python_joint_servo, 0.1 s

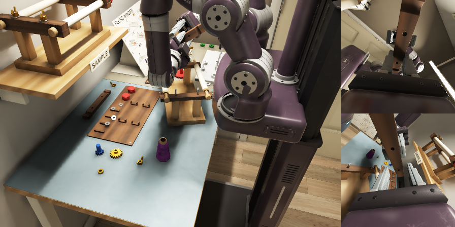R joints 34 20 19 138 -108 -77 126, 313 -109 293, 28 93 -24, 58 3 81, 50. L joints -10 30 24 130 -85 -96 -60, 282 -75 313, -8 -99 10, 58 3 81, 27. Torso joints 728. Base. Camera 101 801 700, 19 -76 -63, -97 -26 1
right.servo_j([0.590, 0.351, 0.328, 2.417, -1.879, -1.345, 2.192])
right.gripper.move(0.050)
left.servo_j([-0.173, 0.532, 0.423, 2.271, -1.485, -1.677, -1.045])
left.gripper.move(0.027)
torso.move(0.728)
base.move(0.000, 0.000, 0.000)

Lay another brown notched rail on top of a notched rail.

right.servo_j([0.504, 0.358, 0.351, 2.424, -1.783, -1.334, 2.157])
left.gripper.move(0.000)
